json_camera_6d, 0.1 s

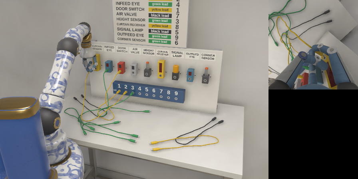R -266 -113 1628, 5 88 46, 28 -46 84, 12, tips 0 27 100, 7 0 142, -7 -1 142. Base. Camera 781, -2 -91 -41
{"arm": {"position": [-0.266, -0.113, 1.628], "rotation": [-0.960, -0.090, 0.267, 0.277, -0.458, 0.845], "gripper": 0.012, "thumb": [0.000, 0.027, 0.100], "index": [0.007, 0.000, 0.142], "middle": [-0.007, -0.001, 0.142]}, "base": [0.000, 0.000, 0.000]}

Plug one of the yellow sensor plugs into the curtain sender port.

{"arm": {"position": [-0.256, -0.111, 1.633], "rotation": [-0.947, -0.107, 0.304, 0.319, -0.454, 0.832], "gripper": 0.011, "thumb": [0.000, 0.028, 0.099], "index": [-0.006, -0.001, 0.134], "middle": [0.007, -0.002, 0.134]}, "base": [0.000, 0.000, 0.000]}
